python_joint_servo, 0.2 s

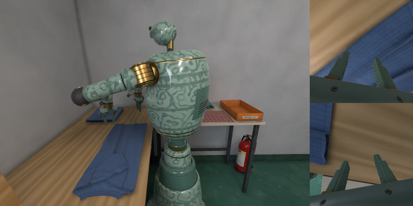R joints 89 25 -111 95 -123 78 -14, 464 -109 908, 6 -1 -100, 90 -42 6, 51. L joints 73 43 -91 104 -141 94 23, 444 206 905, 5 3 -100, -20 -98 -4, 49. Torso joints 390. Base. Camera -443 738 1357, 61 -73 -31, -77 -63 -4
right.servo_j([1.561, 0.437, -1.945, 1.650, -2.145, 1.364, -0.240])
right.gripper.move(0.051)
left.servo_j([1.281, 0.758, -1.592, 1.809, -2.456, 1.644, 0.408])
left.gripper.move(0.049)
torso.move(0.390)
base.move(0.000, 0.000, 0.000)

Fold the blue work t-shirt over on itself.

right.servo_j([1.542, 0.419, -1.931, 1.676, -2.159, 1.394, -0.113])
left.servo_j([1.266, 0.671, -1.562, 1.728, -2.487, 1.680, 0.566])
